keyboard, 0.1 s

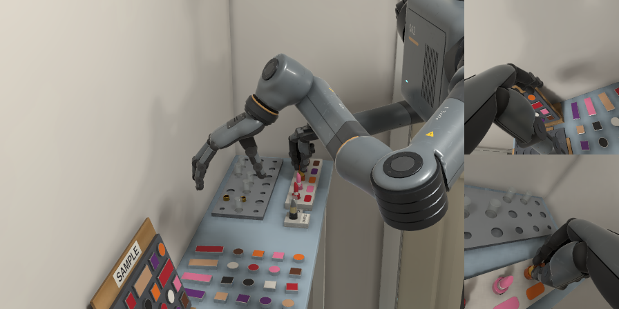R 158 770 1575, 0 100 0, -46 0 89, 3, tips 17 37 124, 24 56 125, 6 57 125, -13 40 61. L -26 547 1093, 0 100 0, 100 0 6, 96, tips 17 13 122, 29 -106 123, 6 -107 125, -18 -107 121. Base. Camera 821, -2 42 91, 100 4 0

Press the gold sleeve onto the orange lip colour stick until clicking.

R> f2 w1 x3 ring 0 1 -2
